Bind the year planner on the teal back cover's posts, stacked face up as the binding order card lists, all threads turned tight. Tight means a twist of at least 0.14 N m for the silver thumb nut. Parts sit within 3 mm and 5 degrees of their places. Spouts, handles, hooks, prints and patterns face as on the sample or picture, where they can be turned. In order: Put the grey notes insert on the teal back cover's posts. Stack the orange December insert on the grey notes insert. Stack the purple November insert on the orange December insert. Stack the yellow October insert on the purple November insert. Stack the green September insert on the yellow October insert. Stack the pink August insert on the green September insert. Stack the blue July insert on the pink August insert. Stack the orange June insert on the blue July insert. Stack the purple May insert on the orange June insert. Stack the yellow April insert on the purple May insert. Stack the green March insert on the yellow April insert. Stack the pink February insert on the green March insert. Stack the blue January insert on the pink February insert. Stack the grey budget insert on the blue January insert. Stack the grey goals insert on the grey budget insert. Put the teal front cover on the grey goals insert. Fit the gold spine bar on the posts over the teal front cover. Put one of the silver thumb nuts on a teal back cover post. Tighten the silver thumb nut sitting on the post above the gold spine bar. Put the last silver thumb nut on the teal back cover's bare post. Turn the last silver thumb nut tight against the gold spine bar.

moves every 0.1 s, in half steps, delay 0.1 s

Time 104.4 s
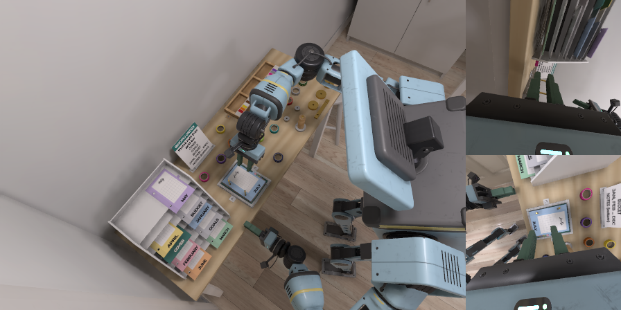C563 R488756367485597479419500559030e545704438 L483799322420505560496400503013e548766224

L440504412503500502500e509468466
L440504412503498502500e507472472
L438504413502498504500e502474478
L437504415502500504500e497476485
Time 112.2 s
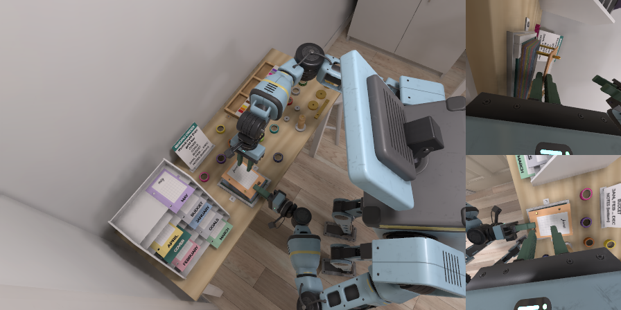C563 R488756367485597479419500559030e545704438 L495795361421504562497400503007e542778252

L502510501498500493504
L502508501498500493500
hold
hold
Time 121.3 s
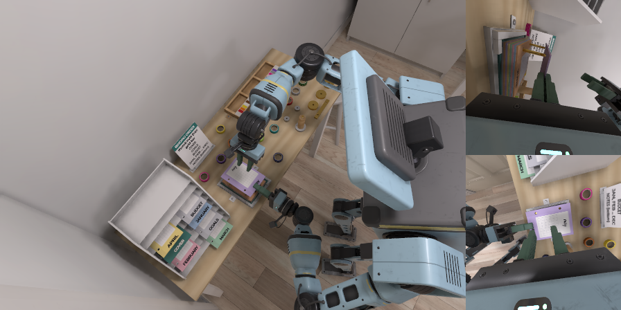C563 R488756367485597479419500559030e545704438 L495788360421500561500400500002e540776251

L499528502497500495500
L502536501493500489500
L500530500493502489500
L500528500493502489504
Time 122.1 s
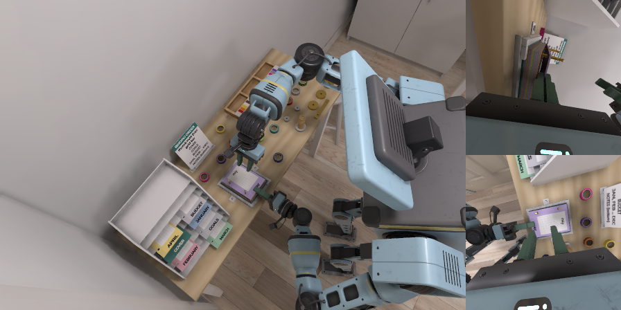C563 R488756367485597479419500559030e545704438 L495796360421509561493400505002e541777251

hold
hold
hold
L502500501500500500510
L502500501500500500507
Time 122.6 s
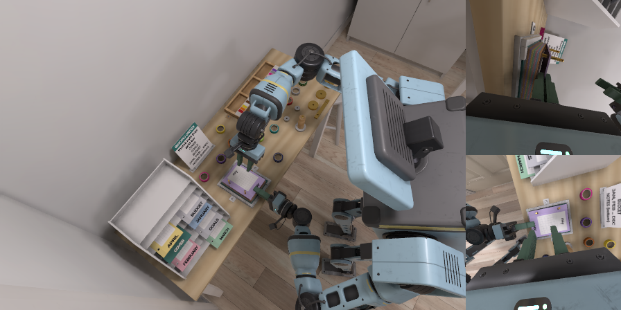C563 R488756367485597479419500559030e545704438 L495796359421509561493400505002e541777251

hold
hold
L505500497
L514500488e501496488
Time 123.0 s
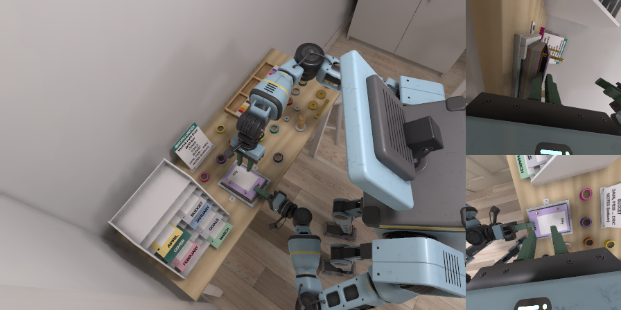C563 R488756367485597479419500559030e545704438 L495796360421509561493400505008e541777251

L526500477e509496476
L537498463e516498464
L525494456e513492454
L491486453e501478453
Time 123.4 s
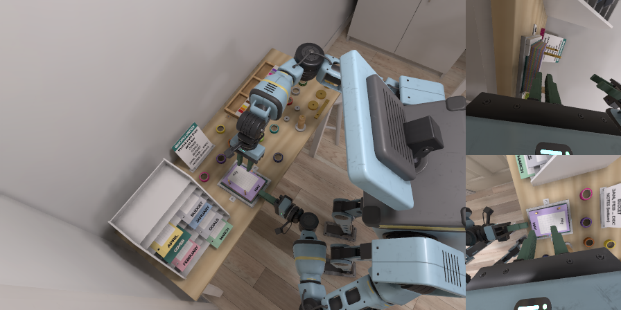C563 R488756367485597479419500559030e545704438 L501796355421509561493400505008e542777246

L457476448502500501500e493464451
L435470444e488456447
L425468441500500503505e487452449
L420466440502500504500e489452453
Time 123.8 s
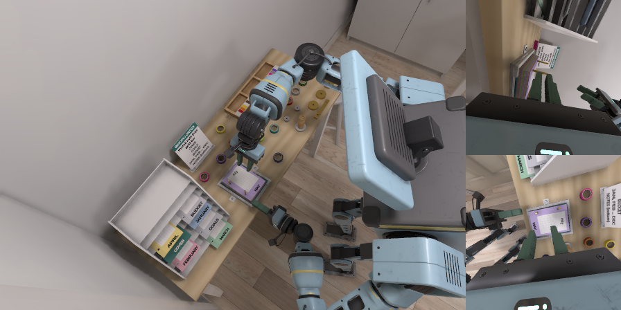C563 R488756367485597479419500559030e545704438 L492790342421508561493400505010e542770236

L420468437503498502500e493454457
L421468438503498502500
L421468438502500504500
L420466440
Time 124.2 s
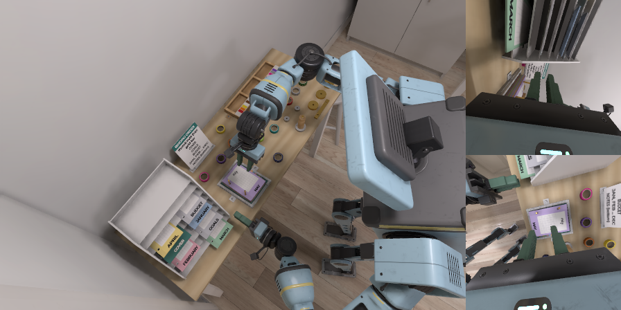C563 R488756367485597479419500559030e545704438 L474783329421505560495400502013e540760226

L421466438500498503500
L421466438502498504500
L421468438502498504500
L420468440
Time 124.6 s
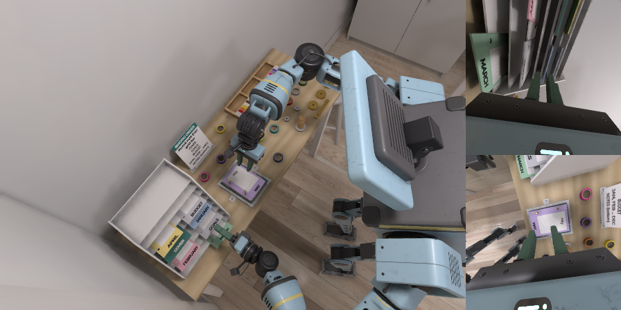C563 R488756367485597479419500559030e545704438 L457776315420503560498400501013e540753220

L420468440503498502500e495484496
L418468443
L420472450502500504500
L422482459e484506520
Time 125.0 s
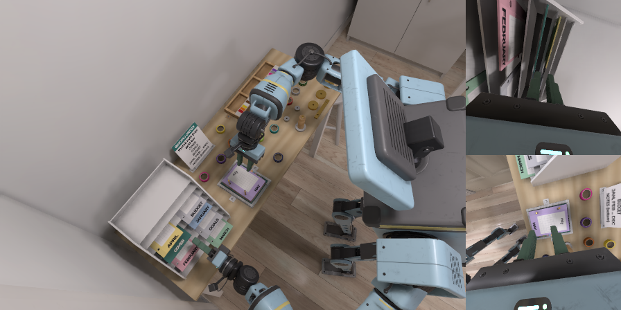C563 R488756367485597479419500559030e545704438 L440768302419500559500400500013e540750219

L435492469e472486519
L452490483e473480515
L473498492e484490510
L488500499e492498507
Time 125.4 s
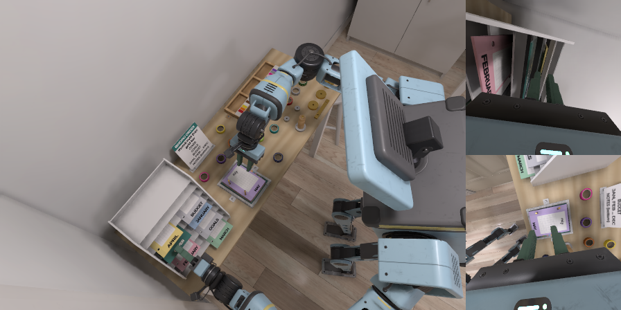C563 R488756367485597479419500559030e545704438 L427767297419500559500400500013e535749223

Le498498503
hold
hold
L490506510
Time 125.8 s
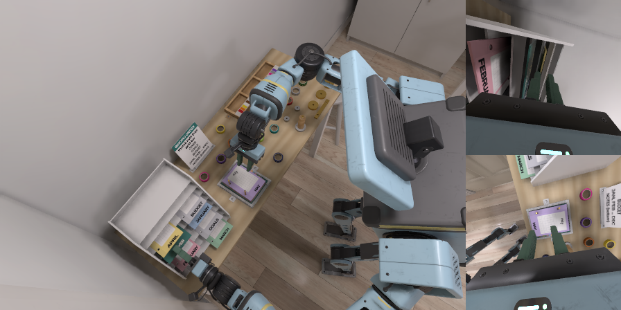C563 R488756367485597479419500559030e545704438 L427766296419499559500400500013e534748224

L475508519
L469506524
L471504521
L483500512
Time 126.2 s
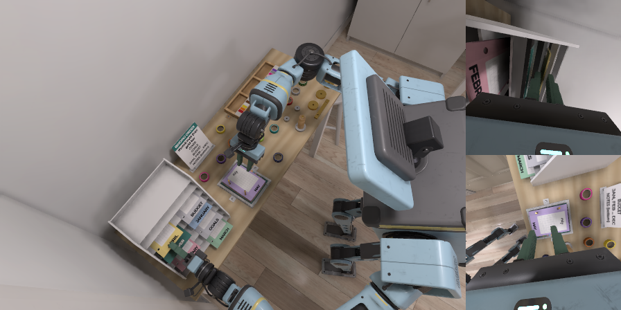C563 R488756367485597479419500559030e545704438 L421768300419499559500400499013e530748229

hold
hold
L501500498500500500496
L500500500
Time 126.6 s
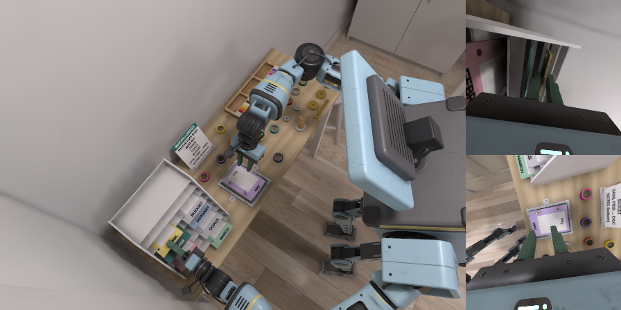C563 R488756367485597479419500559030e545704438 L420768301419499559500400500013e528748231

L500500500500500500497
hold
L501500498500500500497
L511500493
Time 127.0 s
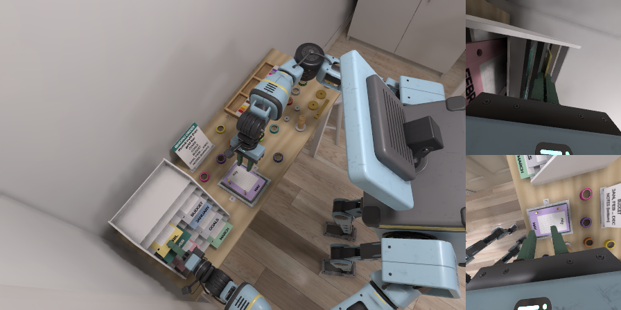C563 R488756367485597479419500559030e545704438 L420768301419499559500400500002e528748231

L524498483
L544498466500500500504
L564496451
L579496442
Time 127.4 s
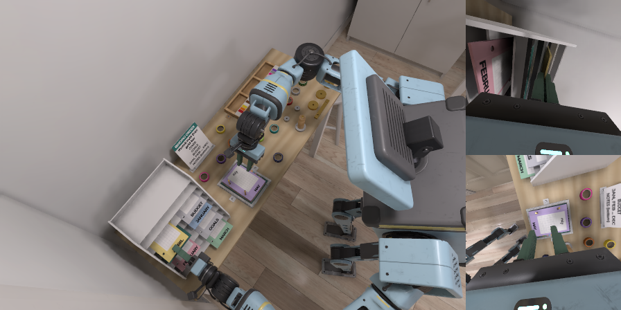C563 R488756367485597479419500559030e545704438 L427768296419500559500400500002e533749226

L584494439
L585494440e567466428
L585496447
L579498473
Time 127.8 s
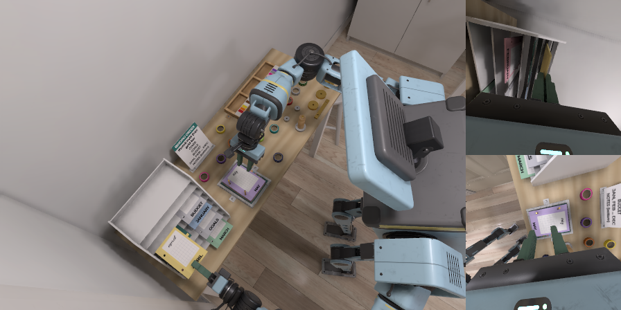C563 R488756367485597479419500559030e545704438 L445767283419500559500400500002e548746210

L573498504
L568500543
L565500569e499504502
L566502585501498498500
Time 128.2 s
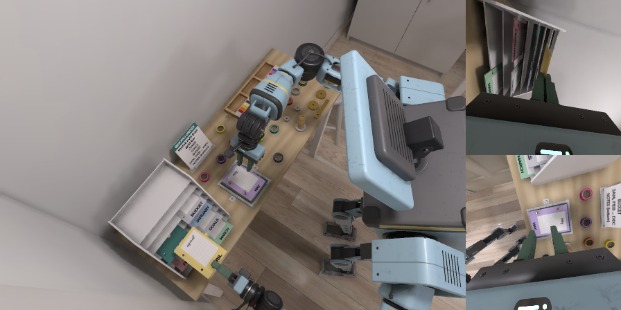C563 R488756367485597479419500559030e545704438 L461767287419500559500400500002e557742203

L566502585
L566502585
L566502585
L566502585
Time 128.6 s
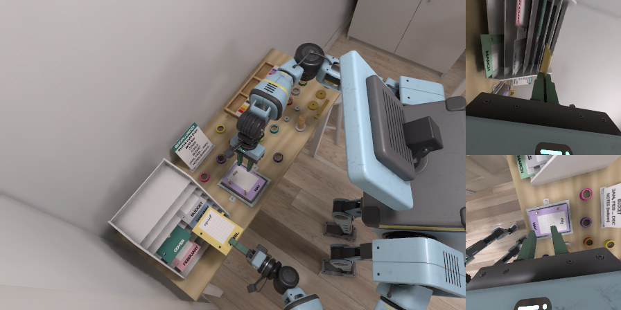C563 R488756367485597479419500559030e545704438 L475767305419500558500400499002e553746206

L563504585
L558510589e470550555
L551518591
L541526593
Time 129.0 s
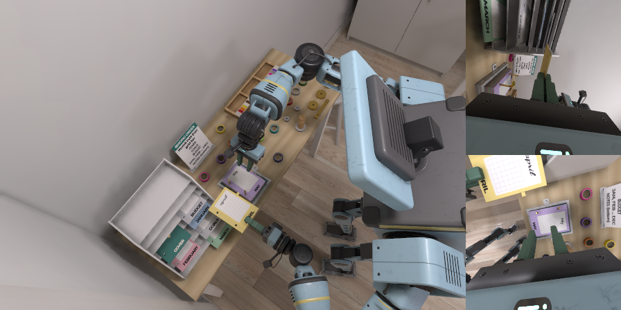C563 R488756367485597479419500559030e545704438 L488769324419500559500400499002e548756216

L531536596
L521540596
L514546592e487554591
L508548587e489542585
